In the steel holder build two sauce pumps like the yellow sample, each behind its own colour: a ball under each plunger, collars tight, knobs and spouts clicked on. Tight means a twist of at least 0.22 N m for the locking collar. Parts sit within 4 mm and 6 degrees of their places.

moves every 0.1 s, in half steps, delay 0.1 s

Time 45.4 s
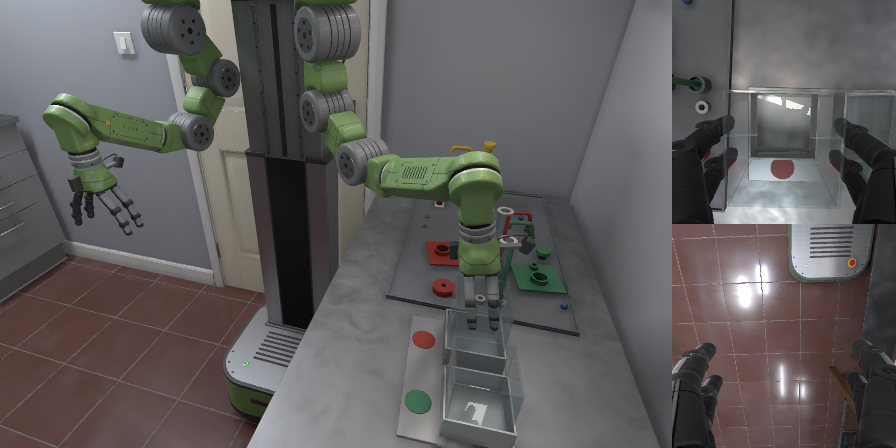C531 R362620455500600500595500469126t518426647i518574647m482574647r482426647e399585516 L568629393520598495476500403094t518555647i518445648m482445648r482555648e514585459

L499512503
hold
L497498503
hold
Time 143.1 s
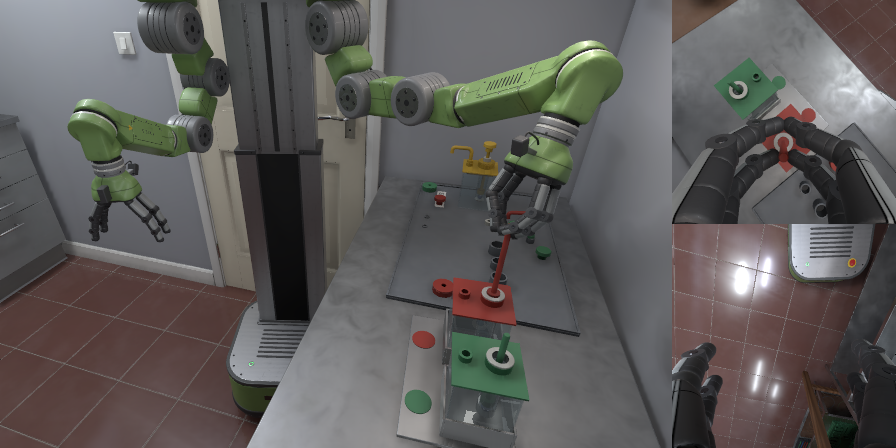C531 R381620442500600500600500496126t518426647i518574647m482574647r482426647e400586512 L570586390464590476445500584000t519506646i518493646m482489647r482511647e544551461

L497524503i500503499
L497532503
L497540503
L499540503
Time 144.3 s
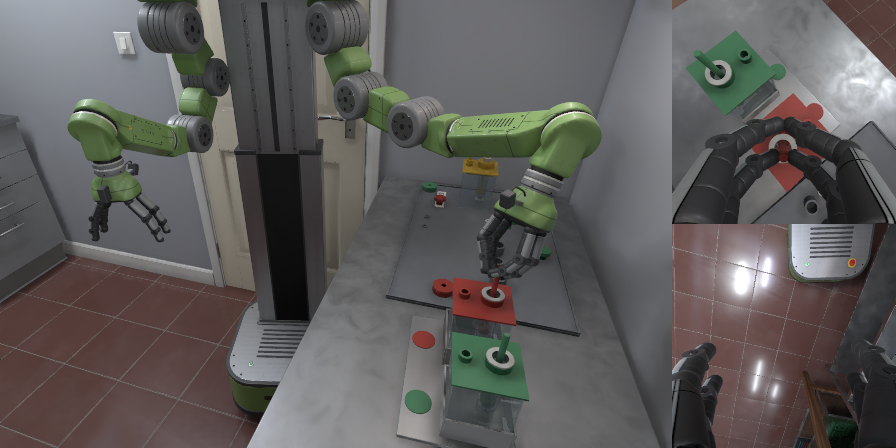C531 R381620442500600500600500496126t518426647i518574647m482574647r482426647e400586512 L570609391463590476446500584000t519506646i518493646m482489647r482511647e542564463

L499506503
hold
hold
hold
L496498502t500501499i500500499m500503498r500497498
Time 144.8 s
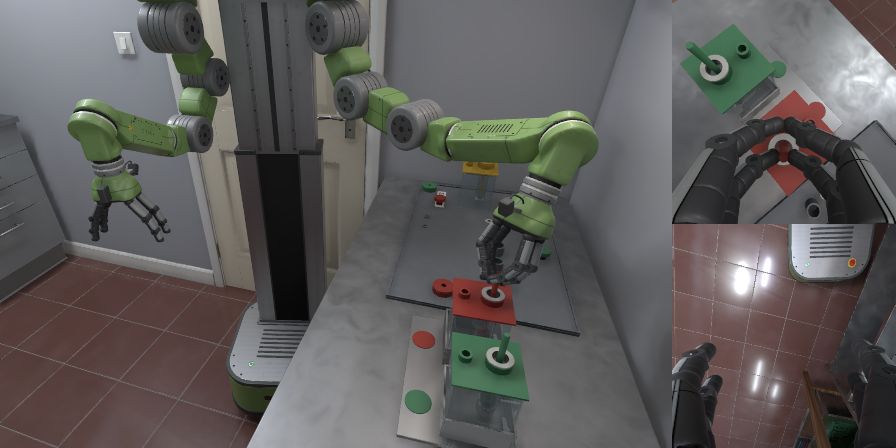C531 R381620442500600500600500496126t518426647i518574647m482574647r482426647e400586512 L570612391463590476445501584000t519506646i518493646m482489647r482511647e542565463

Lt500507500i500494500m500497499r500503499
Lt500511501i500490501m500493500r500507500
Lt500510501m500493500r500507500
Li500494500
Lm500498500r500502500
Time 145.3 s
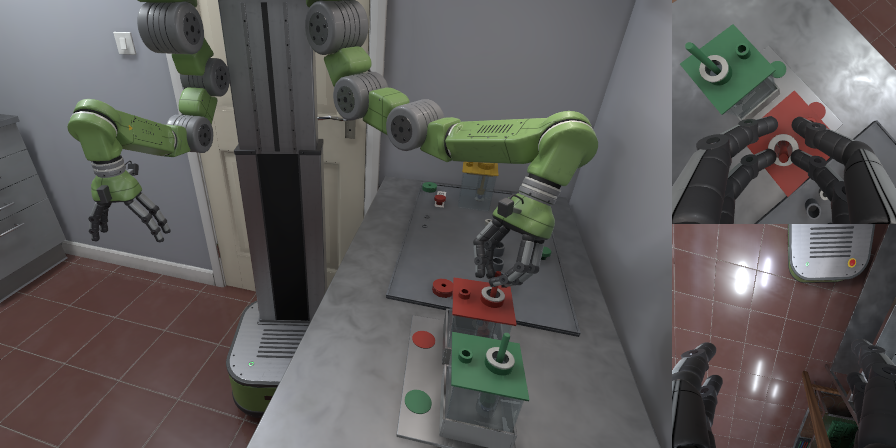C531 R381620442500600500600500496126t518426647i518574647m482574647r482426647e400586512 L570612391463590476445501584013t519515647i518486647m482485647r482515646e542566463

hold
L499496503
L499486503
L499474503
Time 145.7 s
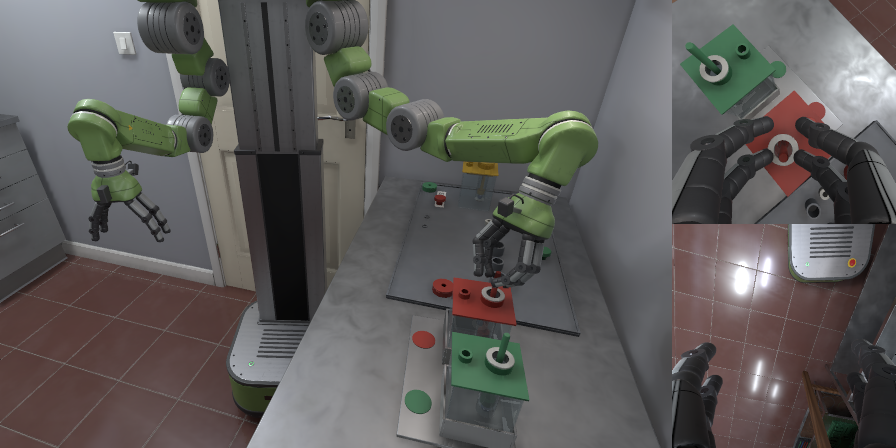C531 R381620442500600500600500496126t518426647i518574647m482574647r482426647e400586512 L570611391463590476445500584020t519518647i518482646m482482647r482518646e542566463

L497468503
L496468502
L496480502
hold
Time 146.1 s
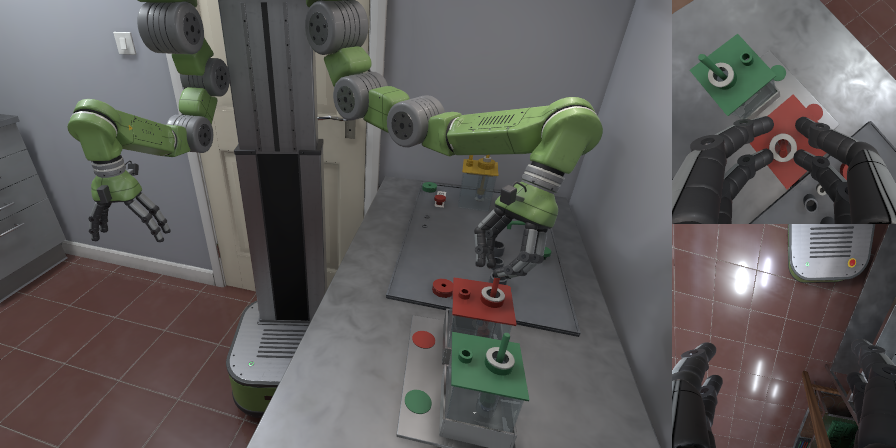C531 R381620442500600500600500496126t518426647i518574647m482574647r482426647e400586512 L570606391463590475445501584020t519518647i518482646m482482647r482518646e542563463

hold
hold
L498482505501498497500t500506500i500494500m500495500r500505500
L496470515504496494500t500511500i500489500m500489500r500511500
L490474546509492490500t500514500i500485500m500485500r500515500
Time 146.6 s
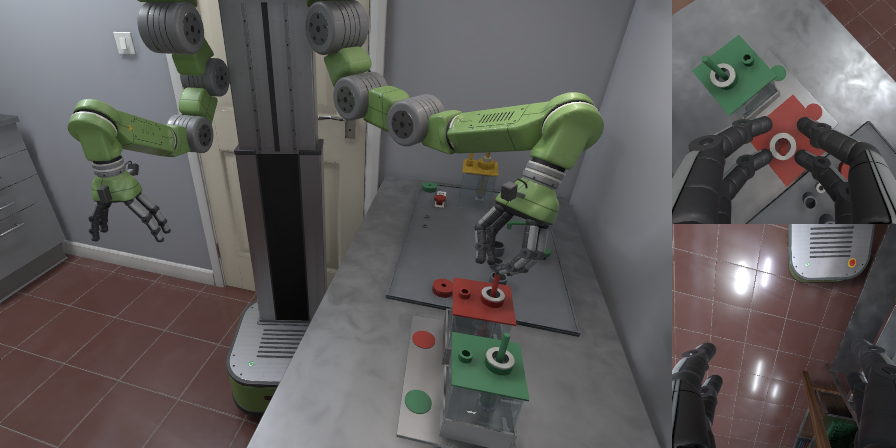C531 R382620442500600500600500496126t518426647i518574647m482574647r482426647e400586512 L570605391464590476445501584023t519520647i518481646m482481647r482519647e542563463

L484494582511488486500
L481520609514488483500
L480544621516488482500
L482572616519486483500
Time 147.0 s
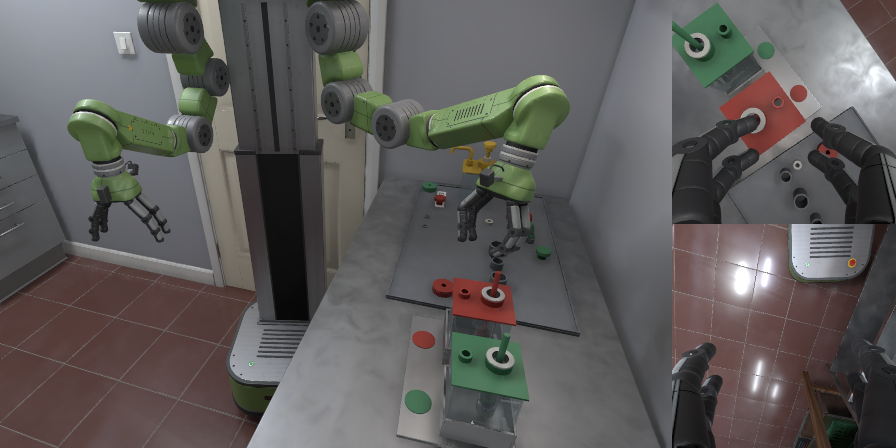C531 R381620442500600500600500496126t518426647i518574647m482574647r482426647e400585512 L568605408477595480438501579051t519533647i518466646m482466647r482534647e535568473

L483592604519486483500e435550571
L484606592519486483500
L486610585519486485500
L487606569518488486500
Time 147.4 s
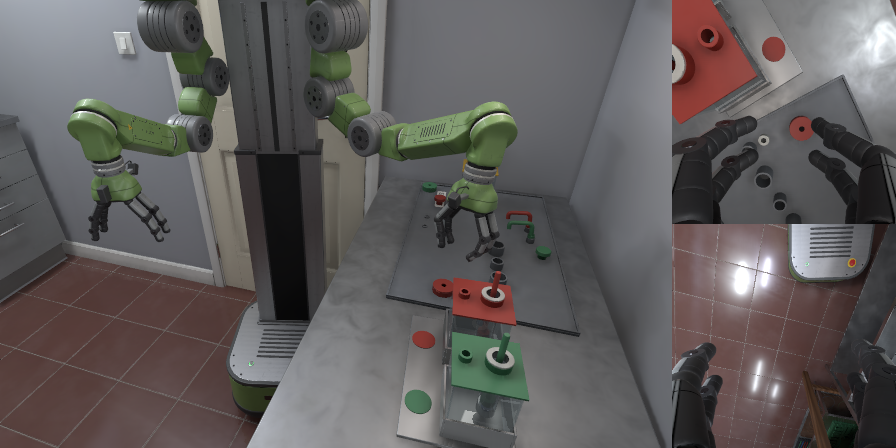C531 R381620442500600500600500496126t518426647i518574647m482574647r482426647e400585512 L565624429490599490431501572052t519534647i518466646m482466647r482534647e522579488

L490594551516490486500
L493572529511492491500
L498546514506494495500
L500520504503498497500
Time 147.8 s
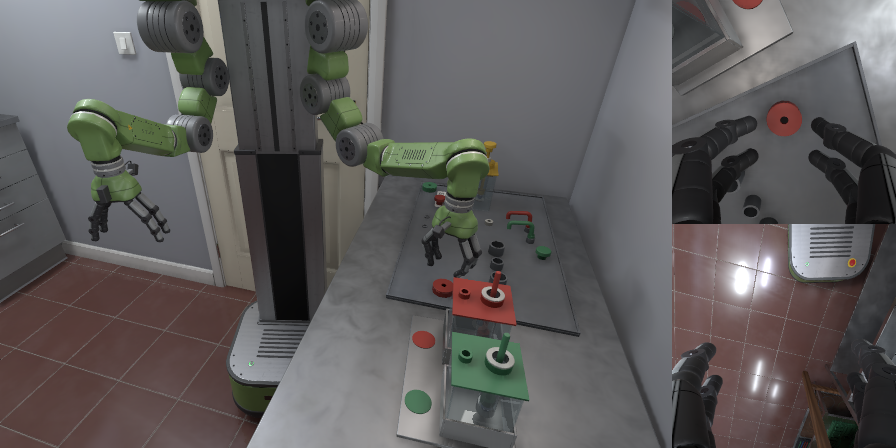C531 R381620442500600500600500496126t518426647i518574647m482574647r482426647e400585512 L564641438499600499426500567052t519534647i518466646m482466647r482534647e514588495

hold
hold
hold
L499512503
L498528501
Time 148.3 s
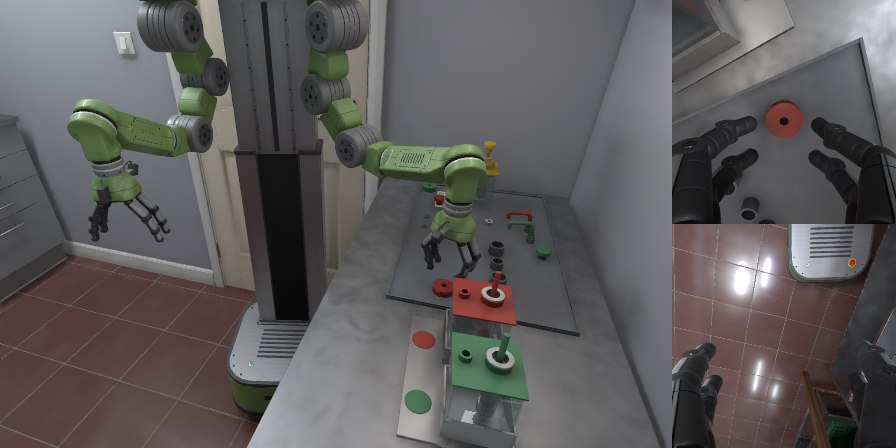C531 R381620442500600500600500496126t518426647i518574647m482574647r482426647e400585512 L564643438500600500426500567052t519534647i518466646m482466647r482534647e514589496

L498546501
L498556501
L499552503
L499538503
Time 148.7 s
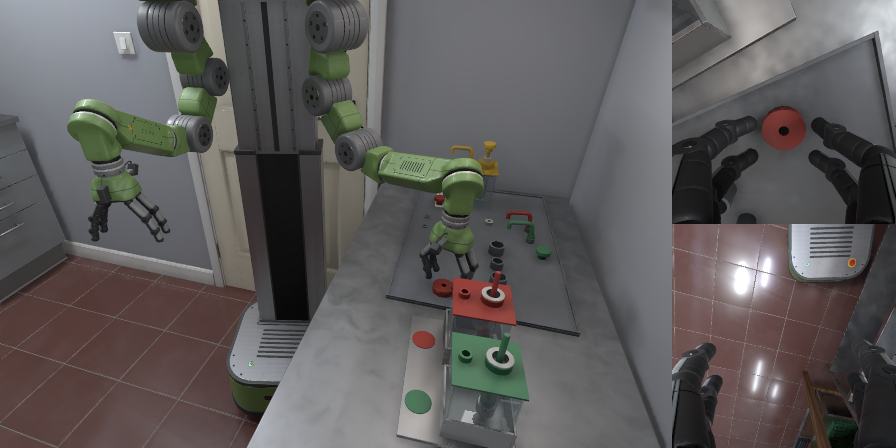C531 R381620442500600500600500496126t518426647i518574647m482574647r482426647e400585512 L564652438499600500426499567052t519534647i518466646m482466647r482534647e514592496

L499518503
L499506503499500498500
hold
hold
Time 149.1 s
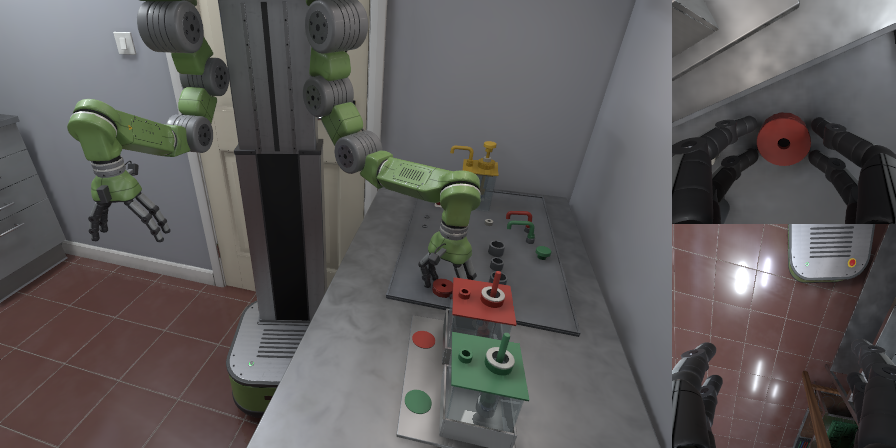C531 R381620442500600500600500496126t518426647i518574647m482574647r482426647e400585512 L564657438500600500426500567052t519534647i518466646m482466647r482534647e513593496

hold
hold
hold
L501498502
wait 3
Lt500494500i500505500m500506500r500494500
Lt500488500i500511500m500511500r500489500
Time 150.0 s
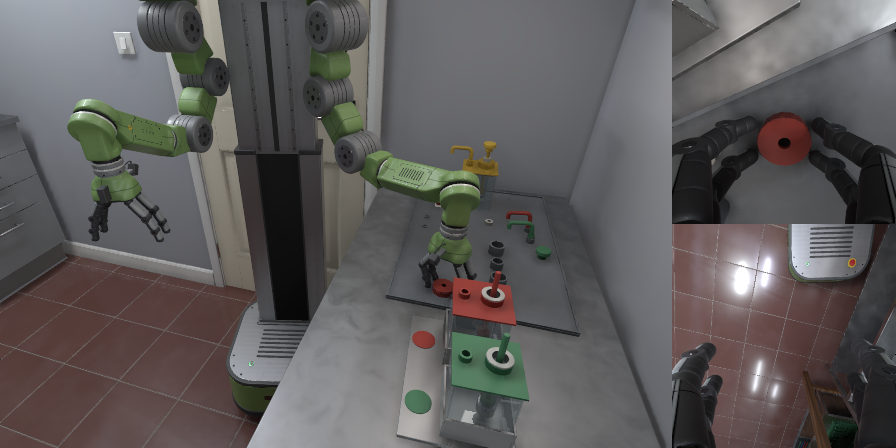C531 R381620442500600500600500496126t518426647i518574647m482574647r482426647e400585512 L564657438500600500426500567052t519534647i518466646m482466647r482534647e513593496

Lt500487500i500512500m500512500r500488500
Lt500494500i500511500m500511500r500489500
Lt500497499i500501500m500502500r500499500
Lt500487495i500516494m500517494r500485494
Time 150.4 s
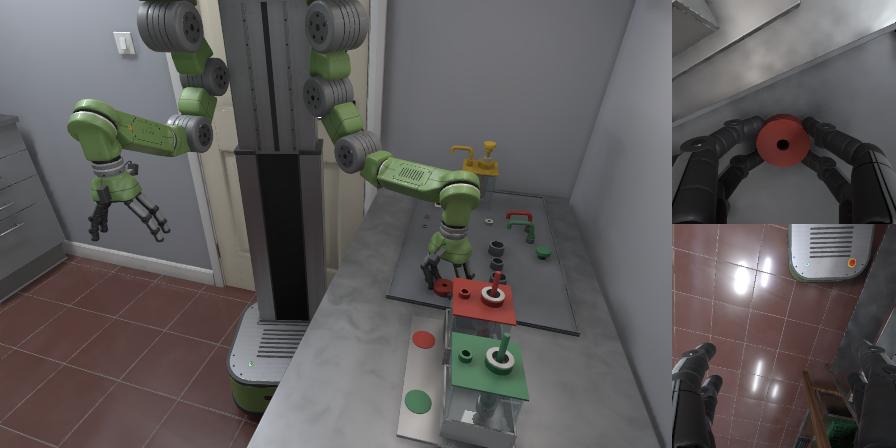C531 R381620442500600500600500496126t518426647i518574647m482574647r482426647e400585512 L564657438500600500426500567036t519525648i518473647m482474648r482525647e513593496

Lt500476490i500531487m500531486r500470486
L500500500t500470486i500541480m500541479r500461480
Lt499473488i500537483m500536482r500465483
Lt499479492i500529488m500529488r500473489
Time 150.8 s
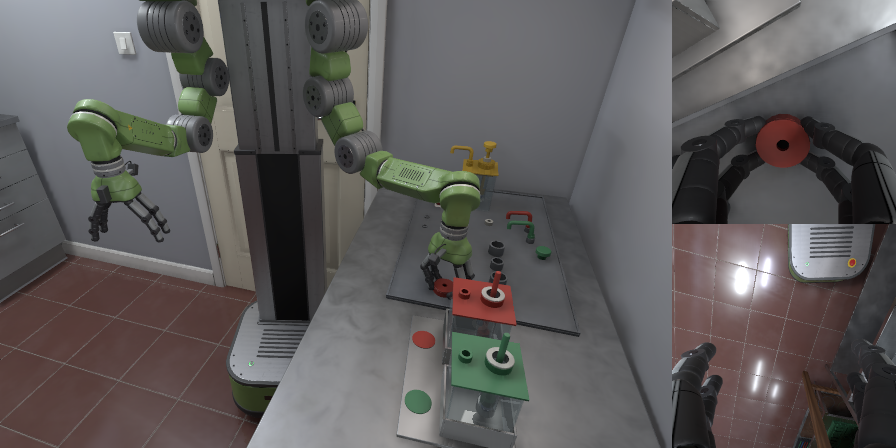C531 R381620442500600500600500496126t518426647i518574647m482574647r482426647e400585512 L564657438500600500426500567032t519523646i518474646m482476646r482523646e513593496

L499492503
L499484503
L501462497500498500500
L502434490500494500500
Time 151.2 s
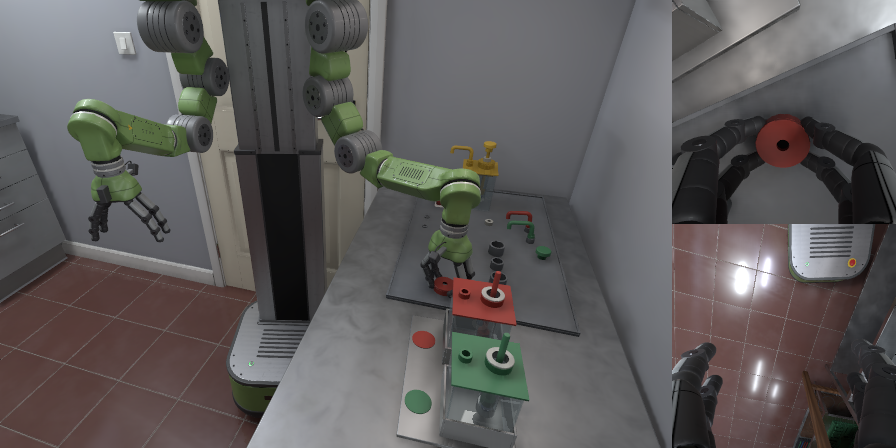C531 R381620442500600500600500496126t518426647i518574647m482574647r482426647e400585512 L564655438500600500426500567032t519523646i518474646m482476646r482523646e513593496

L508408474500490500500t499478491i500531487m500530487r500471488
L515392456500486500500
L521384438500484500500t499475489i500535484m500534484r500468485
L521384429500484500500t499476491i500533486m500532486r500469487
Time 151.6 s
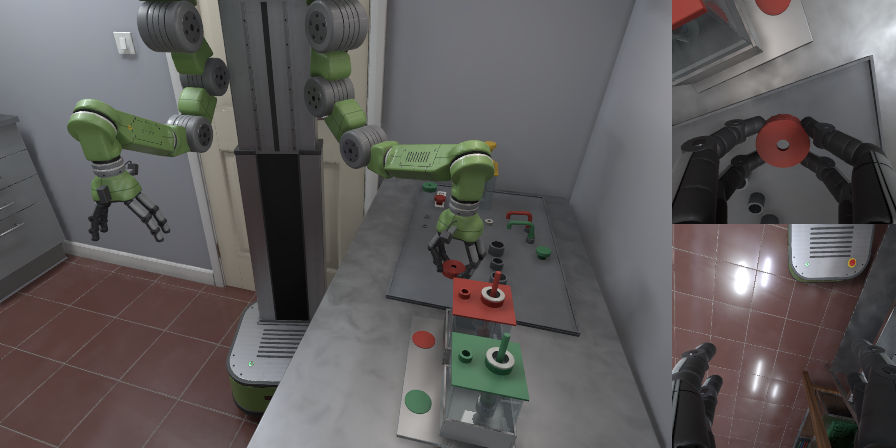C531 R381620442500600500600500496126t518426647i518574647m482574647r482426647e400585512 L566639433501600500421501562032t519523646i518474646m482476646r482523646e517588491

L524390421501484502500t499479492i500529488m500529488r500473489
L529396413501484502500
L530410410500486500500
L527430413497488499500t499478491i500531487m500530487r500471488
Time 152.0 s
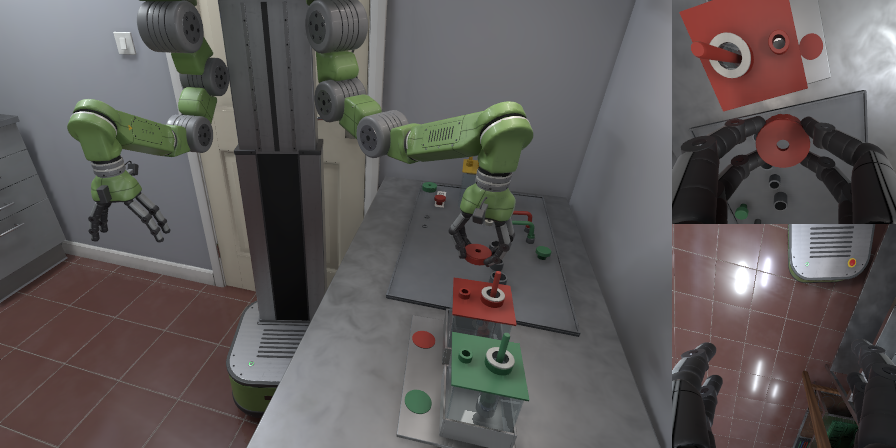C531 R381620442500600500600500496126t518426647i518574647m482574647r482426647e400585512 L572614414500600501414499551032t519523646i518474646m482476646r482523646e527575476

L521450429497490499500t499475489i500535484m500534484r500468485
L516468451t499473488i500538482m500537482r500464483
L508482474499496498500t499471487i500540480m500539480r500463482
L502492490t499474489i500536483m500536483r500466484
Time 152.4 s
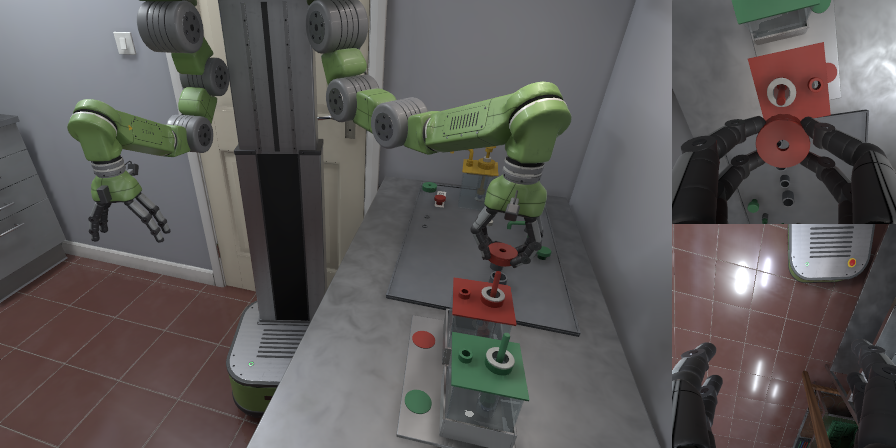C531 R381620442500600500600500496126t518426647i518574647m482574647r482426647e400585512 L576606400500600500411500546032t519523646i518475646m482476646r482523646e534564462

Lt499480492i501529488m501528488r501474489
L497498503498500501500
hold
hold
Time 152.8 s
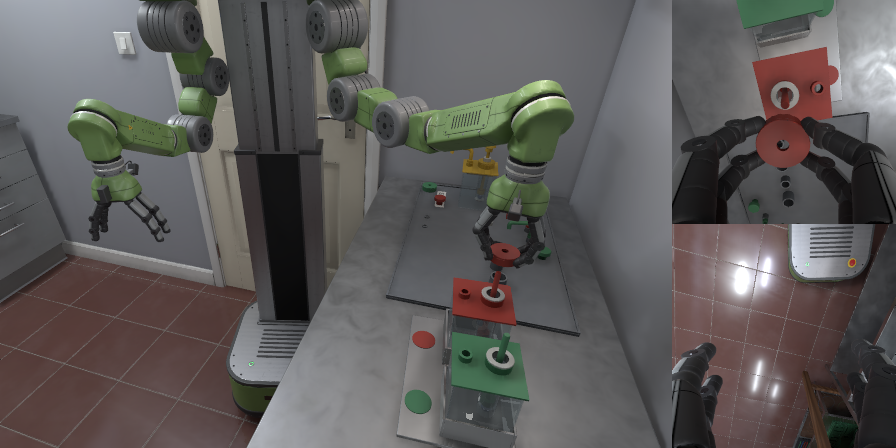C531 R381620442500600500600500496126t518426647i518574647m482574647r482426647e400585512 L576605399500600500411500545032t519523646i518475646m482476646r482523646e534563461

L490500487
L484500474497500499500
L479500468
L481504471497500499500
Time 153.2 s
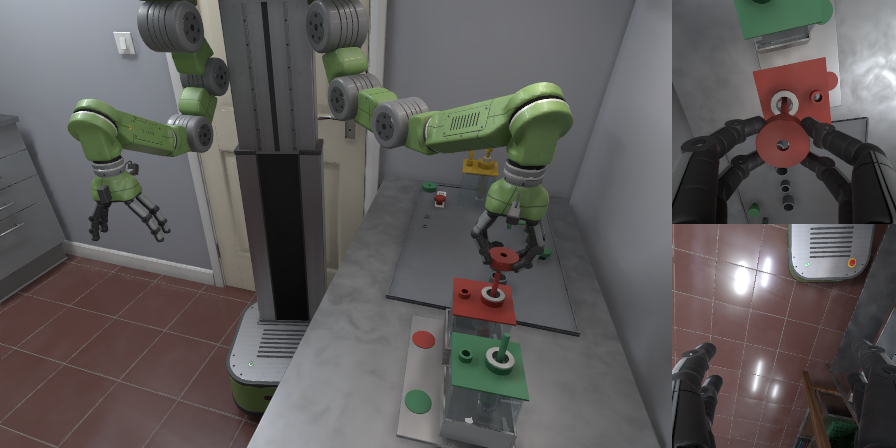C531 R381620442500600500600500496126t518426647i518574647m482574647r482426647e400585512 L574606396500600499411500545032t519523646i518475646m482476646r482523646e534563459

L486508482
L494512496
L499514503
L500514504
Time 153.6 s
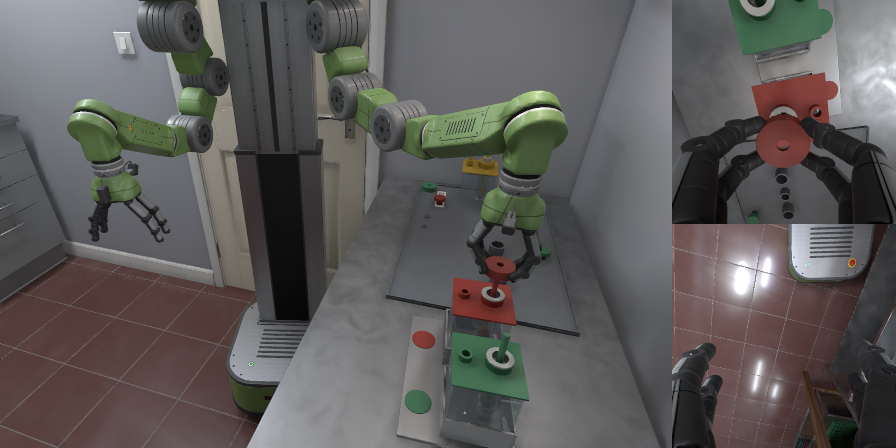C531 R381620442500600500600500496126t518426647i518574647m482574647r482426647e400585512 L572608392500600499411501545032t519523646i518475646m482476646r482523646e533564457

L499514503
L498516501
L498516501
L499514503
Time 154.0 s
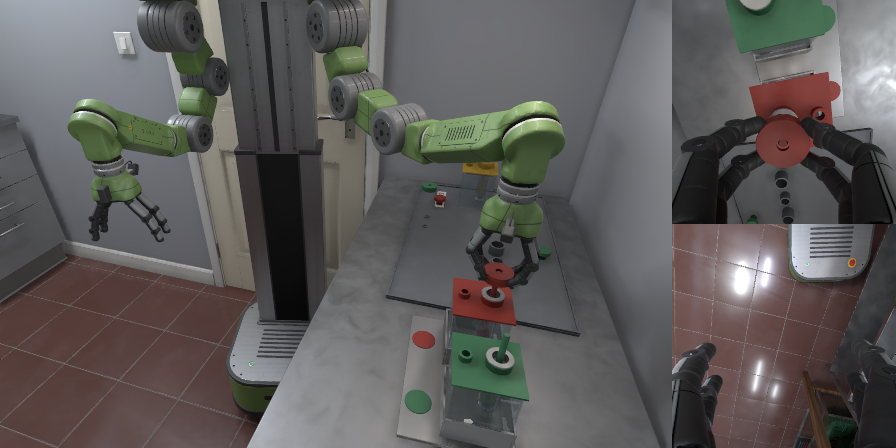C531 R381620442500600500600500496126t518426647i518574647m482574647r482426647e400585512 L572611392500600498411501545032t519523646i518475646m482476646r482523646e533566458

L497508503
hold
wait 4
L497496503
hold
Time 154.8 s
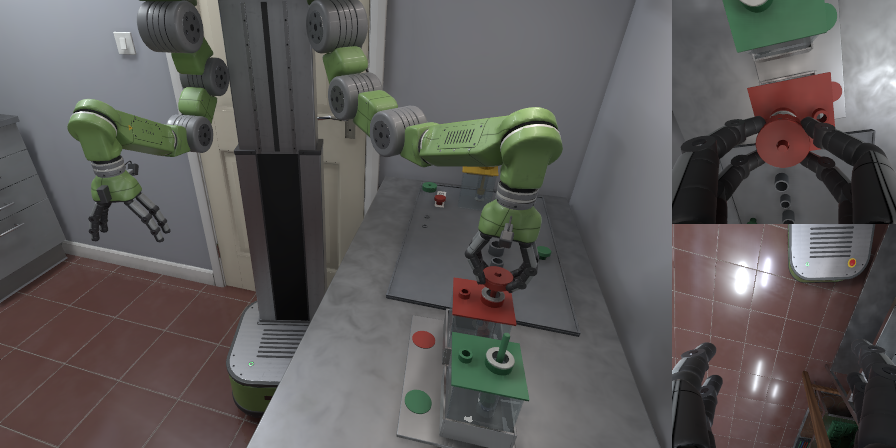C531 R381620442500600500600500496126t518426647i518574647m482574647r482426647e400585512 L572613392500600498411501545032t519523646i518475646m482476646r482523646e533567458

hold
hold
L498506501
L498514501i501530488m501529488r501474490
L498528501
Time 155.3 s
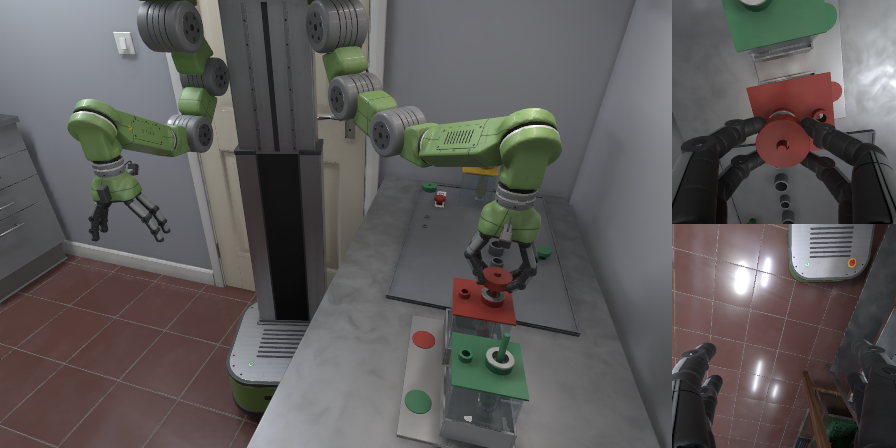C531 R381620442500600500600500496126t518426647i518574647m482574647r482426647e400585512 L572614393500600498411501545032t519523646i518475646m482476646r482523646e532567458

L499534503
L497530503
L497520503500506500500
L497510503500532500500
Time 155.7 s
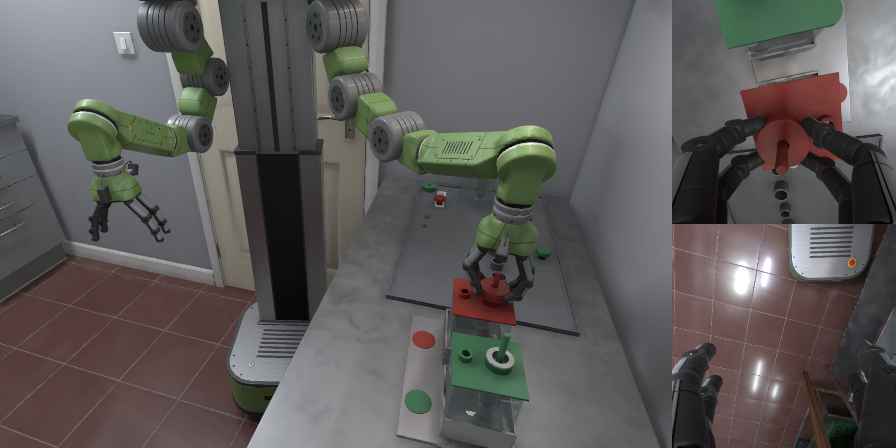C531 R381620442500600500600500496126t518426647i518574647m482574647r482426647e400585512 L572620392500600499411501545032t519523646i518475646m482476646r482523646e532570458

L499502503500562500500
L497502503500590500500t499477491i501533485m501532485r501470487
L498502505500610500500t499474489i501537482m501536482r501466484
L498502505500620500500t499472488i501540480m501539480r501463482
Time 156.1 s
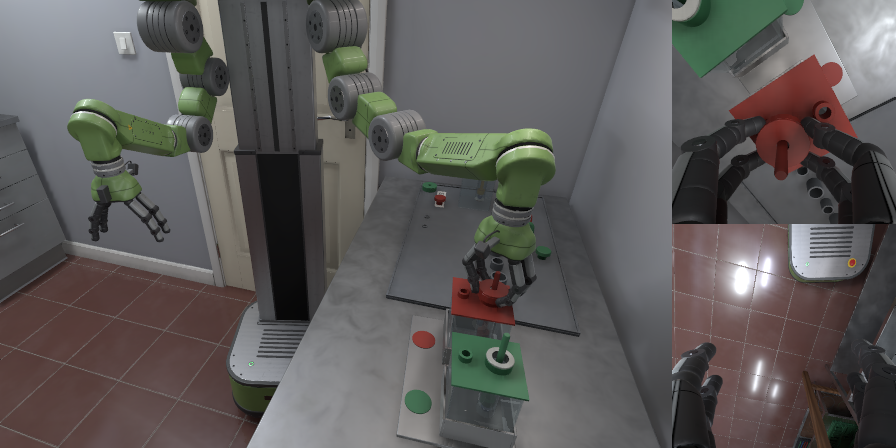C531 R381620442500600500600500496126t518426647i518574647m482574647r482426647e400585512 L572621393500600499442501582032t519523646i518475646m482476646r482523646e532570459

L498502505500622500500i501540480m501539480r501463482
L498502505500622500500t499472487i501540480m501539480r501463482
L499502507500622500500i501540480m501539480r501463482
L501502506500622500500
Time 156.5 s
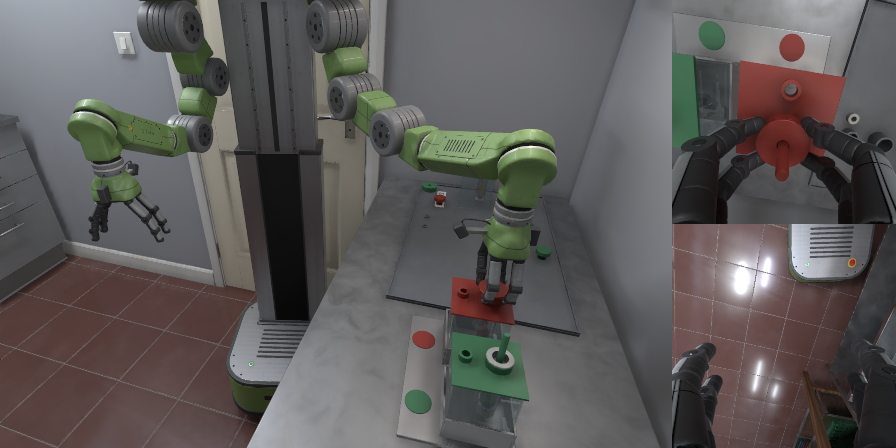C531 R381620442500600500600500496126t518426647i518574647m482574647r482426647e400585512 L572621393499600499524501597032t519522646i518475646m482476646r482523646e532567459

L500502504500622500500
L500502504502622499500i501540480m501539480r501463482
L500502504502622499500i501540480m501539480r501463482
L502502504502622499500i501540480m501539480r501463482
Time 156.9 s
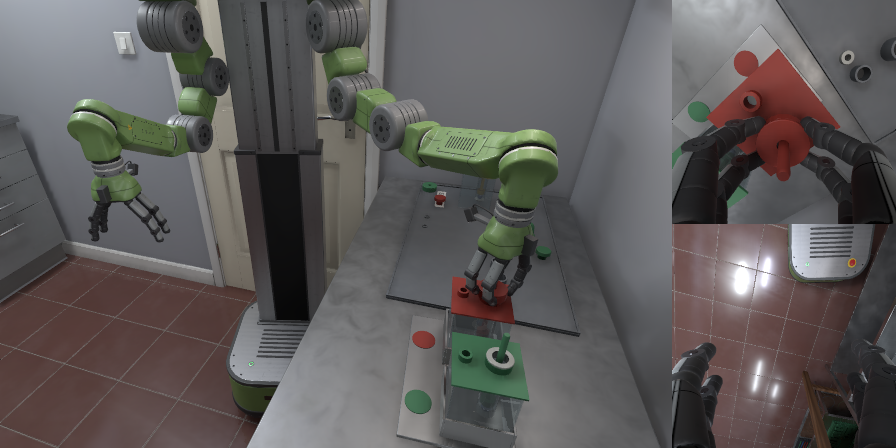C531 R381620442500600500600500496126t518426647i518574647m482574647r482426647e400585512 L572621393499600500589501545032t519522646i518475646m482476646r482523646e533564458

L502502504500620500500i501540480m501539480r501463482
L502502504500622500500i501540480m501539480r501463482
L502502504502622499500i501540480m501539480r501463482
L502502504502622499500i501540480m501539480r501463482
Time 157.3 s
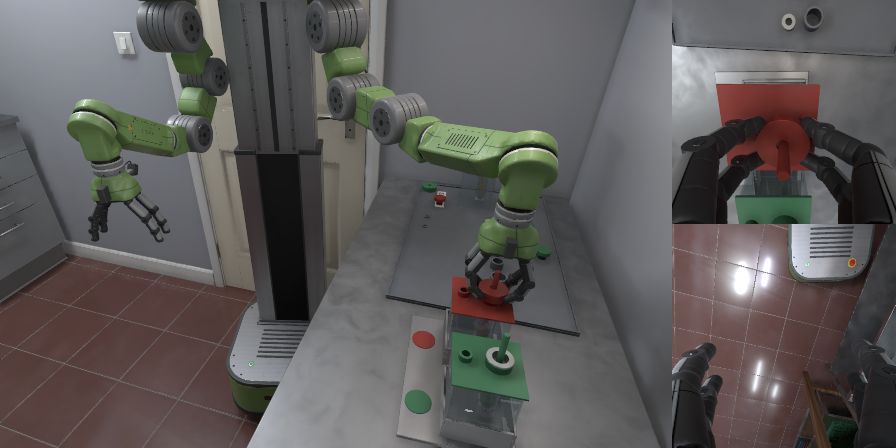C531 R381620442500600500600500496126t518426647i518574647m482574647r482426647e400585512 L572621393499600501592501462032t519522646i518475646m482476646r482523646e533561458

L502502504502622499500i501540480m501539480r501463482
L503502503500622500500i501540480m501539480r502463482
L501502502500622500500i502540480m502539480r502463482e498506501
L499502503499620498500i502540480m502539480r502463482
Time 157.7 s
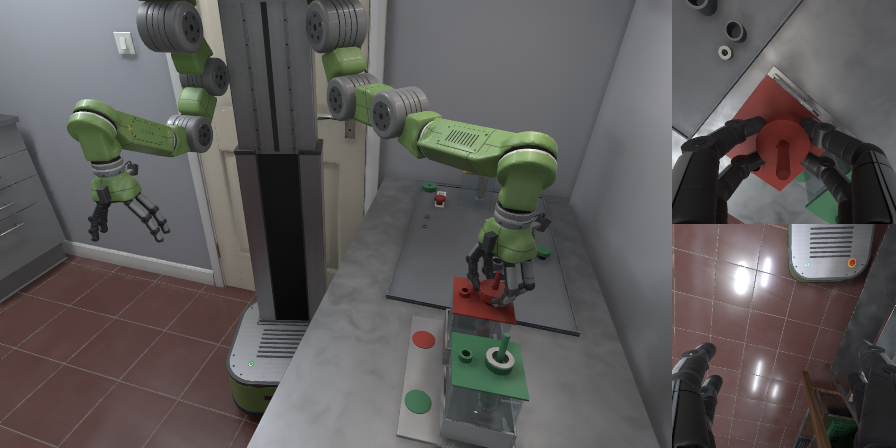C531 R381620442500600500600500496126t518426647i518574647m482574647r482426647e400585512 L573621392500600501532501405032t519522646i518475646m482476646r482523646e532557458

L499502503499622498500i502540479m502539480r502463482e496508502
L499502503500622500500i502540479m502539480r502463482
L498502501500620500500i502540479m502539480r502463482e500502500
L498502501500620500500i502540480m502539480r502463482
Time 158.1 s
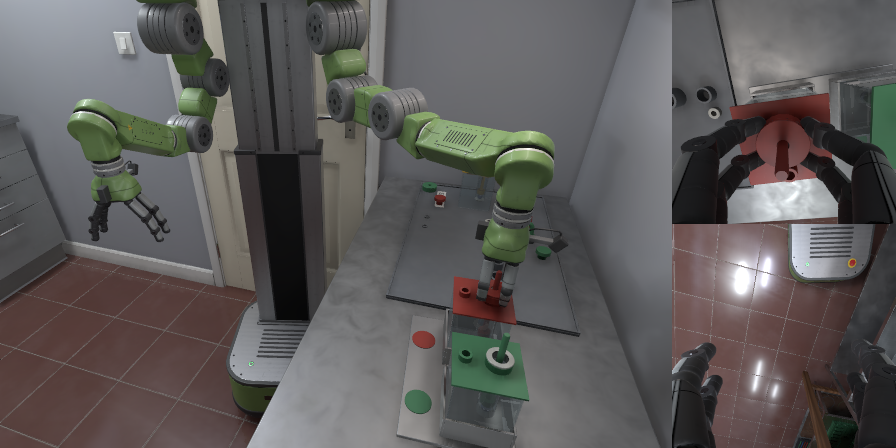C531 R381620443500600500600500496126t518426647i518574647m482574647r482426647e400586512 L572622393501600500449501414032t519522646i518475646m482476646r482523646e532558458

L498502501499618498500i502540480m502539480r502463482
L500502500499606498500i502540480m502539480r502463482e498500501
L498502501500586500500i502540480m502539480r502463482e500508500
L500502500500550500500i502540480m502539480r502463482
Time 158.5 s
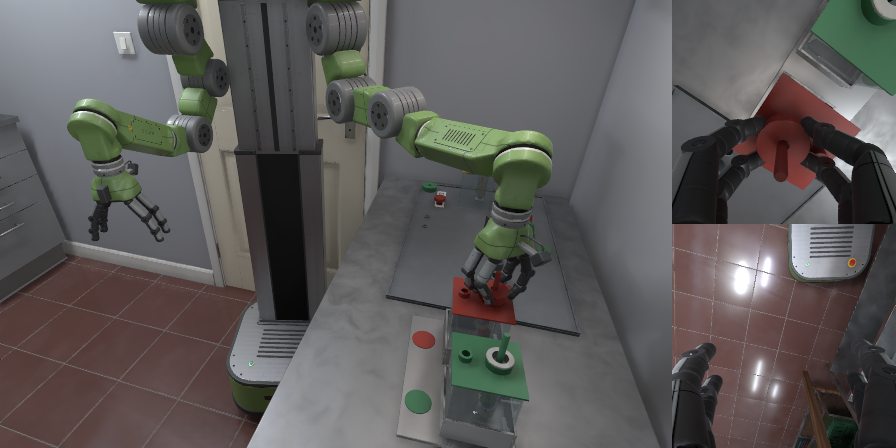C531 R381620442500600500600500496126t518426647i518574647m482574647r482426647e400586512 L572622393501600499403501475031t519522646i518475646m482476646r482523646e531558459

Li502540480m502539480r502463482
Lt498472488i502540480m502539480r502463482
Li502540480m502539480r502463482
Lt499479492i502531487m502531487r502471488
Lt500492498i501511497m501511497r501490497
Lt501500500i500499500m500500501r500500501
Lt500501500i500499500m500499500r500501500
L498502501t500501500i500499500m500499500r500501500
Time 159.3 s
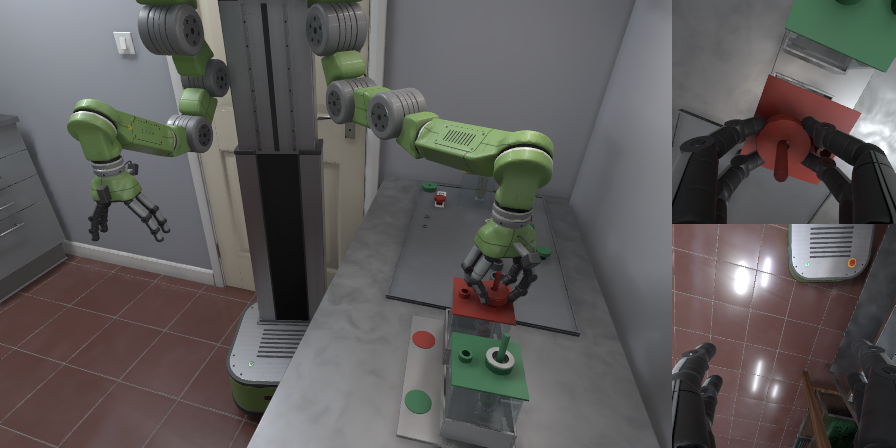C531 R381620443500600500600500496126t518426647i518574647m482574647r482426647e400586512 L572622392501600499401501490034t520524647i518474646m482475647r482524646e532558459

Lt500502500i500499500m500498500r500501500
Lt499506500i500495500m500495500r500505500
Lt499509500i500492500m500492500r500509500
Lt499506500i500494500
